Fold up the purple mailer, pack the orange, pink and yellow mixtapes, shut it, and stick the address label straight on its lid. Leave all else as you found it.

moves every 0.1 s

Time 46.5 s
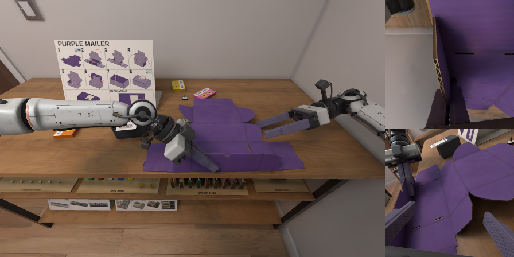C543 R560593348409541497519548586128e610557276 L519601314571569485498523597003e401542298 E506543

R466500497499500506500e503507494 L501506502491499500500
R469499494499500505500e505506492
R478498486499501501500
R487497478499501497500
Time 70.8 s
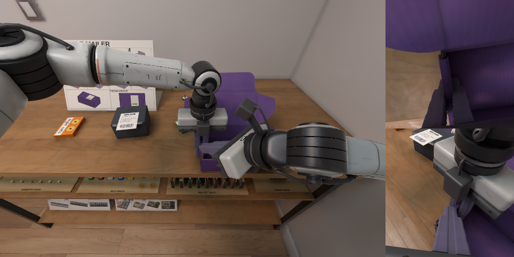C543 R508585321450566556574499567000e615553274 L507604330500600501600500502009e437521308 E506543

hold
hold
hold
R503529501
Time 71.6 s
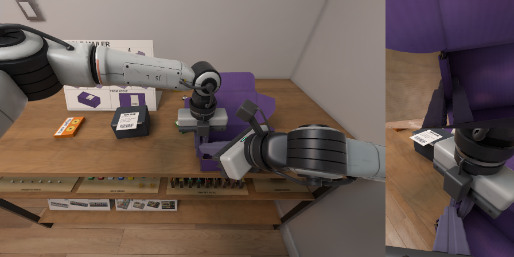C543 R508585321450565557574499567000e615553273 L507604330501600501600499502009e437521308 E506543

hold
hold
R503531501
hold
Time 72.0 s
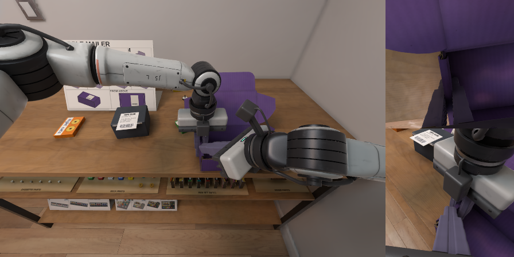C543 R508585321450565557574499567000e615553273 L507604330501600501600499502009e437521308 E506543

hold
hold
hold
hold
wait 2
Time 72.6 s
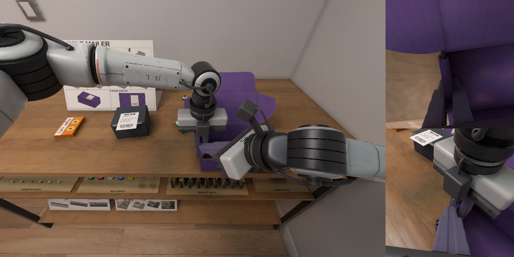C543 R508585321450565557574499567000e615553273 L507604330501600501600499502009e437521308 E506543

R509507495 L500505500499500501490
R518486490493500495540 L500502500
R534478485495494495540 L498501501
R546479484498488497540e540477449 L497501499
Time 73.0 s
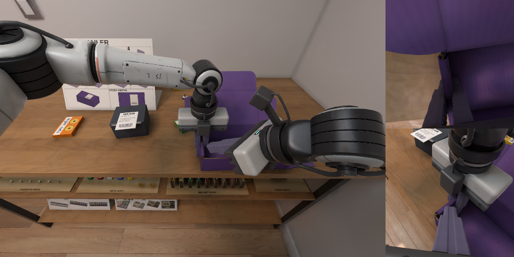C543 R516579316451571551572500569000e621547267 L507603329500600500600500502009e437520306 E506543

R553491485499484498540e541483433 L493501500
R556498486499482499540 L486501502
R557501487499481499540 L483500502
R557504490500482500540 L483500502
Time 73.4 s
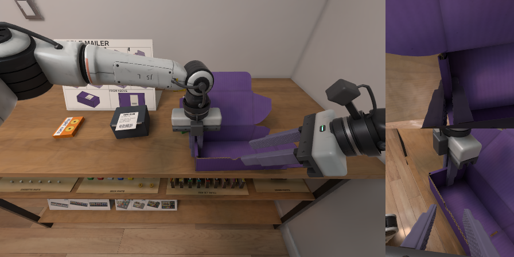C543 R536578310443572538556500583050e636542238 L503604329500600500600500502009e432520306 E506543

R553513500500484501540 L483500502
R548523512500486501540 L484501502
R541532523500489500530 L490503502
R534537529500492500500 L497505501
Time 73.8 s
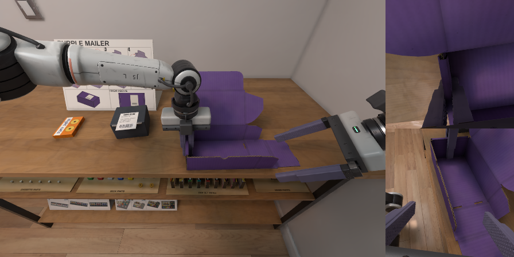C543 R560586314434571523534500594128e637543230 L496604330500600500600500502009e427520305 E506543

R529539532501493500500
R522537532501493500500
R502525525500494499500
R483511517500496499500
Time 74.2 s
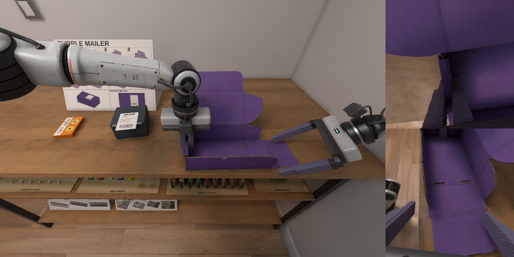C543 R568601326431570516523501597128e633551243 L496604330500600500600500502009e427520305 E506543

R483502509
R493501504
R497500508500499499500e497498509
R495501514500497500500
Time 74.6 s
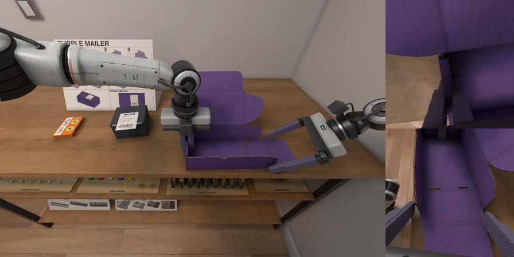C543 R563601330431571515521500598128e631552248 L496604330500600500600500502009e427520306 E506543

R492500512500492500500
R489500506500487500500
R489500503501485500500
R490501501501487500460
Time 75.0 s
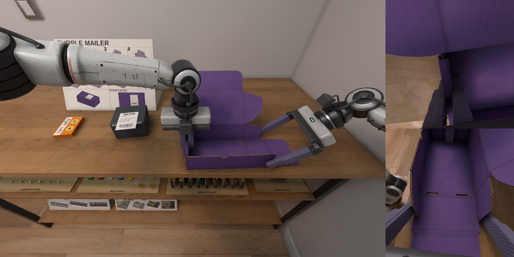C543 R560601333429571504506500600128e626553259 L496603330500600500600500503009e427520305 E506543

R493501497500493500460
R495501494500498500460
R498501495
R499501498500500500490 L500504499
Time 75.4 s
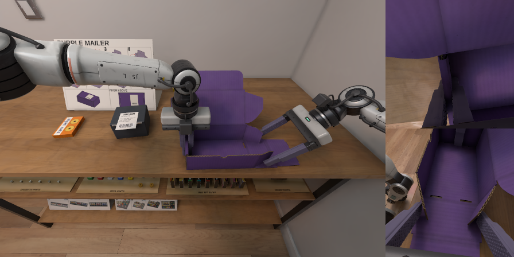C543 R557601331429571498497500600092e625553260 L496603330500600500600500502009e427520305 E506543

R500501500499500500490
R498501500499500500490
R488500500500500500490
R477500500
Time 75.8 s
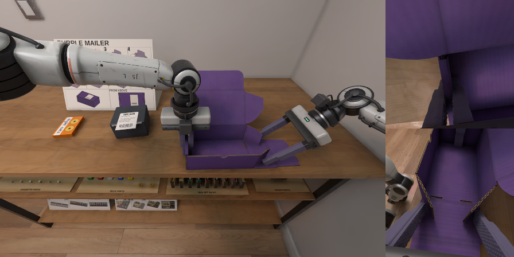C543 R555601331429571498497500600081e624554261 L496603330500600500600500502009e427520305 E506543

R473501500500500500495
R473500499
R475500499
R476499499500500501509
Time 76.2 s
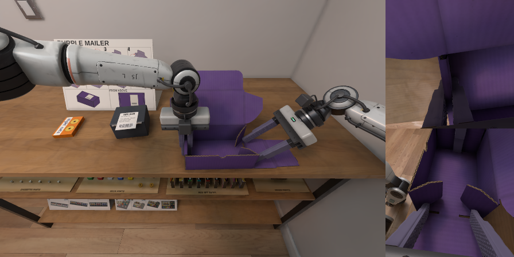C543 R546601331430571498497500600076e622554263 L495603330499600500600501502009e427520305 E506543

R484500500500500501500
R492500500
hold
hold
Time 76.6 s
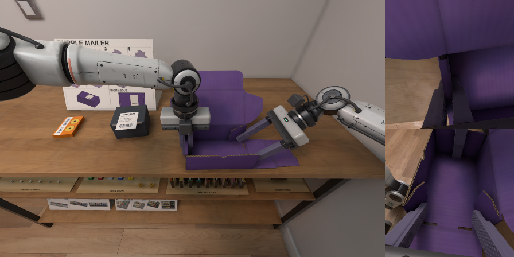C543 R542601331430571498497500600085e621555264 L496603330499600500600501502009e427520305 E506543

hold
hold
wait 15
R522500501500500500494
R542499502498502499490
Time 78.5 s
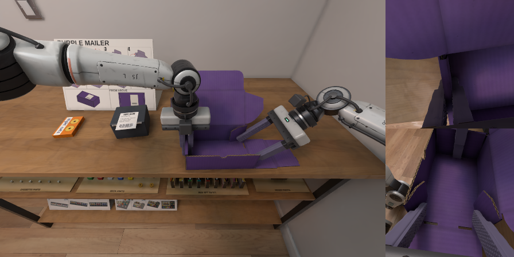C543 R542601331429571498497500600085e622555263 L496603330500600500600500502009e427520305 E506543

R544496502488513496460
R532492501478526491460e507482495
R523489501474533488465e505477499
R518488501474536488500
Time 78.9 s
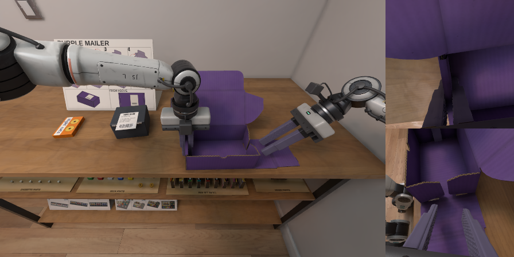C543 R560598332438578500531525592046e625548260 L496604330500600500600500502009e427520305 E506543

R516488501475538489500
R516488502477539489500
R517489502479540488500
R519492502481540487500
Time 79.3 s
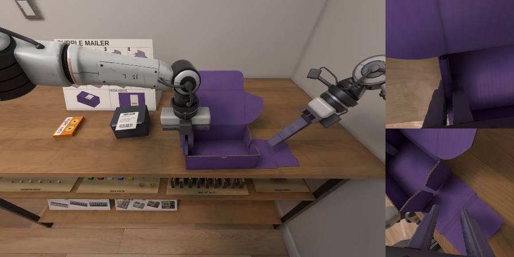C543 R567592332453588503579540546040e626541261 L496604330500600500600500502009e427520305 E506543

R525499501483538484500
R532507500486533480500
R534517500493517480500
R530523500497501482500
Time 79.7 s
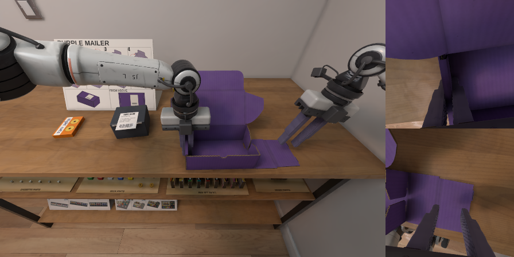C543 R580595332480598501598520500040e624536263 L496604330500600500600500502009e427520305 E506543

R518517500499497489500
R506506500500498496500
hold
hold
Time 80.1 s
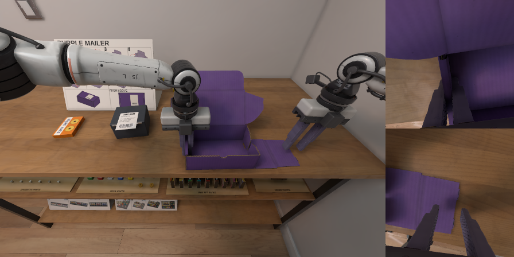C543 R585599332490599500599510503040e624536264 L496604330500600500600500502009e427520305 E506543

hold
hold
R499506500
R499512500500501500500
R499514499e501501498
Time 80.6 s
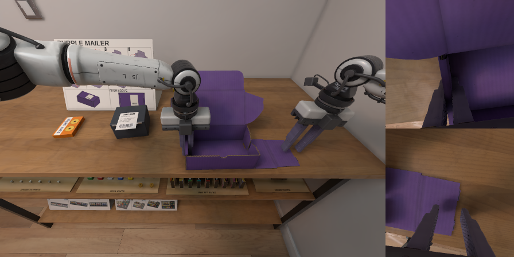C543 R584602332490599500599510503040e624537264 L496604330500600500600500502009e427520305 E506543

R499512499
R496506500
R494503500
R491502500
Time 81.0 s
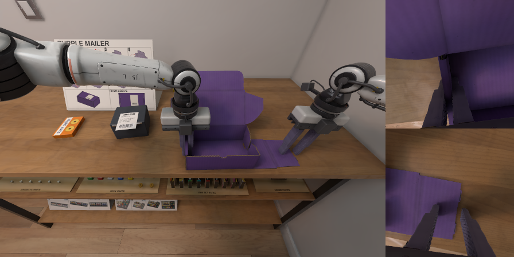C543 R583605332491600500600509502041e623537264 L496604330500600500600500502009e427520305 E506543

R489502500500500501500
hold
R495501500
R496499500
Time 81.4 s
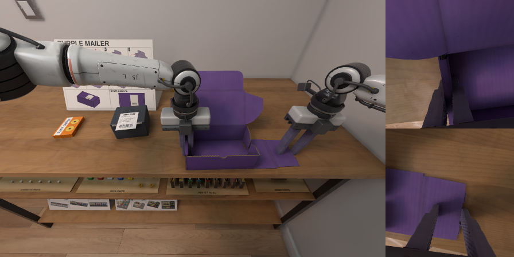C543 R581605331491600500600509502042e623537265 L496604330500600500600500502009e427520305 E506543

R495495500
R493488501
R491482501
R486478500
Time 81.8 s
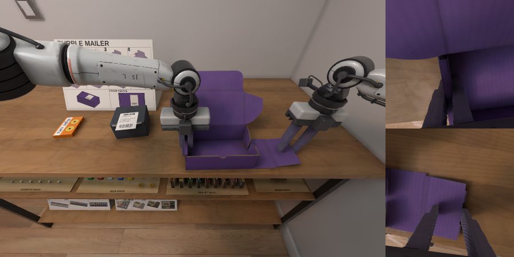C543 R581601331491600500600509502042e622536266 L495604330499600500600501503009e427520305 E506543

R481477500
R474479500
R471483500
R478492500
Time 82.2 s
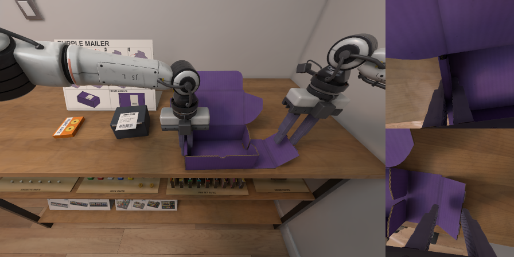C543 R573590332492600500600508501042e620532269 L495604331499600500600501503009e427520306 E506543

R491500500
R511498501500500506500
R527494501500501510460
R536497501501504513500
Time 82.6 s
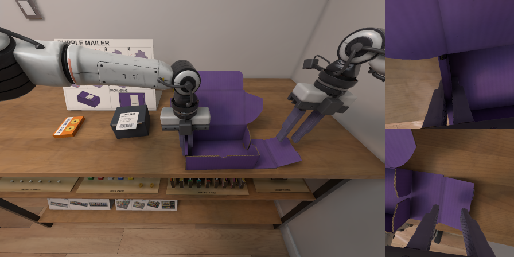C543 R577587331485599500599515501040e622532266 L496604330500600500600500503009e427520305 E506543

R537506500501507515500
R536513500501510517500
R532516500502512518500
R519522500503513521500
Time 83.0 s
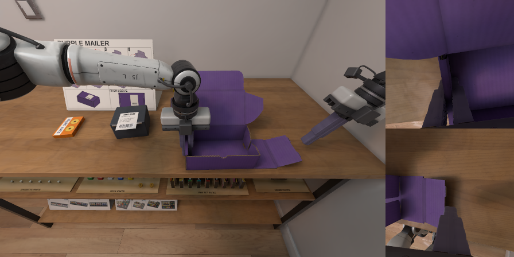C543 R592592331461592506591539488000e630538254 L496604330500600500600500502009e427520305 E506543

R507527500505514523500
R501525500505512520500
R500519500504509516500
R500510501502506509500
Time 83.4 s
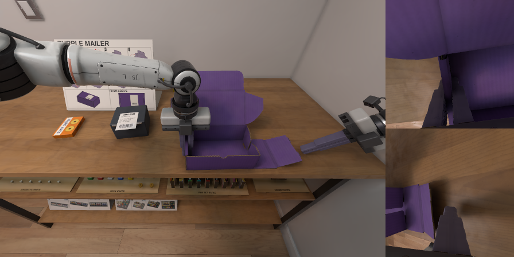C543 R594602331438576520572565477000e634545243 L496604330500600500600500503009e427520305 E506543

hold
hold
hold
R487502500
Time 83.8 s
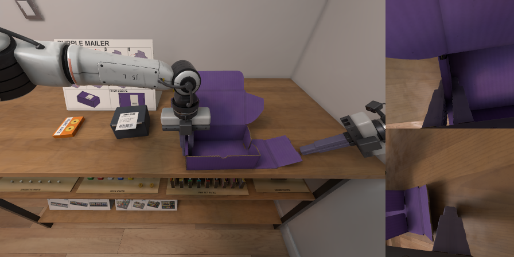C543 R594603331437574522570567475000e634546242 L496604330500600500600500502009e427520305 E506543

R474502499
R469499499
R470494499e500495502
R472489500
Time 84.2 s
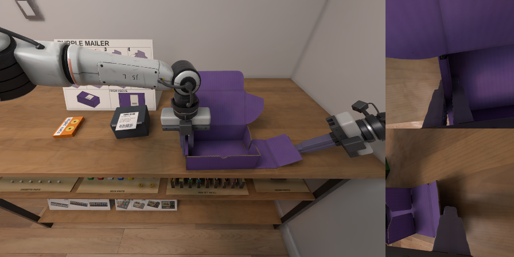C543 R582602331437575522571566475000e634545242 L496604330500600501600500502009e427520305 E506543

R473486500500500501540
R474487498500499501540
R474486497500498501540
R475484498501493502540
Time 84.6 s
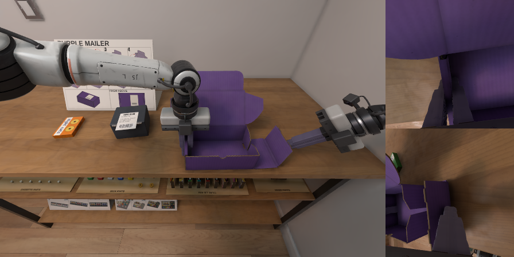C543 R573597330437574522570567476000e634543243 L495604330499600501600501502009e427520305 E506543

R480483499501487503540
R481486502500484504527
R479490503500483503500
R475494503500485502500
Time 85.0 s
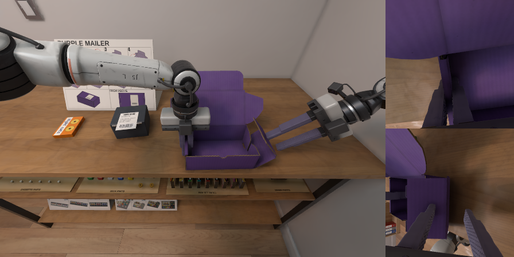C543 R563589330430571507571570492054e630544253 L496604330500600501600500503009e427520305 E506543

R471497502500488501494
R469502501500493500500
R471505501
R483506501500499499500
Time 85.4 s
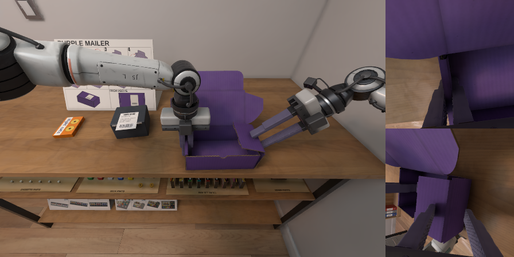C543 R551588331429570499570571501055e625545262 L496604330500600501600500502009e427520305 E506543

hold
hold
hold
hold
hold
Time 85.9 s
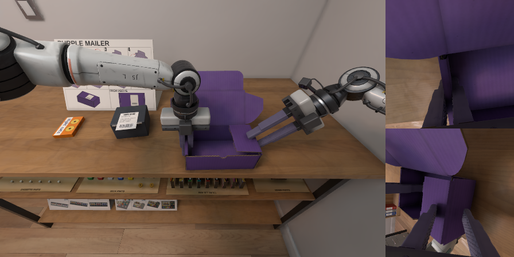C543 R548589331429571498571571502049e625545263 L496604330500600501600500502009e427520305 E506543

R497504500500501488491
R493506500500501477500e489476518
R493508500500500472500
R498511501500500472489
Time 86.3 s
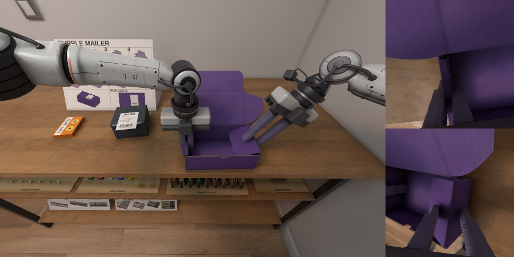C543 R546591331455589499589545502032e620537269 L496604330500600501600500502009e427520305 E506543

R501514501501500472500
R502515502501500473497
R502513502500500477500
R503511503500501481500
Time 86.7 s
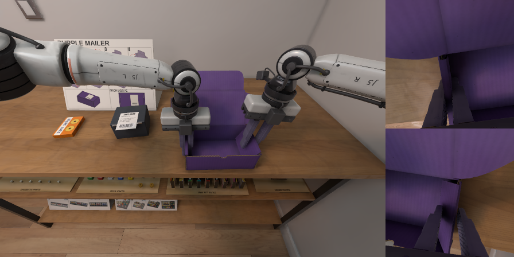C543 R546596331491600500600509502028e609530279 L496604330500600501600500502009e427520305 E506543

R507513504500500488500
R511516504500500494500
R510514503500500497500
R506508502500500499472
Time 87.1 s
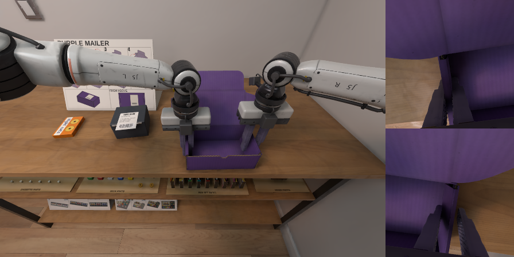C543 R548601332500600500600500502028e605529282 L496604330500600501600500503009e427520305 E506543

R503503501
hold
hold
hold
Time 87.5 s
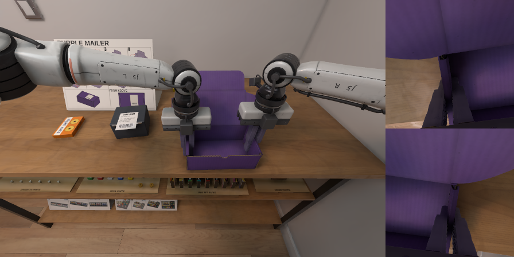C543 R549601332500600500600500502009e605530282 L496604330500600501600500503009e427520305 E506543

hold
hold
hold
hold
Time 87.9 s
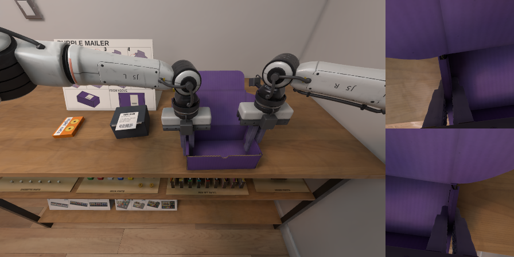C543 R549601332500600500600500502008e605530282 L497604330500600501600500502009e427520305 E506543

hold
hold
hold
L500500500500500500500
